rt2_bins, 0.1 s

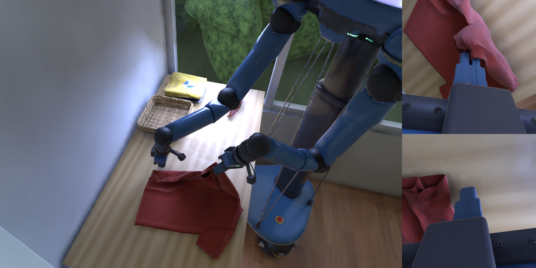R 643 -218 28, 5 -16 -99, -65 -75 9, 0. L 508 18 186, 36 -38 -85, -90 11 -43, 2. Base. Camera 883 456 1036, -37 -55 -75, -85 52 3

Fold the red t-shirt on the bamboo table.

0 128 128 128 128 128 128 254 120 123 129 127 126 134 252 128 128 128
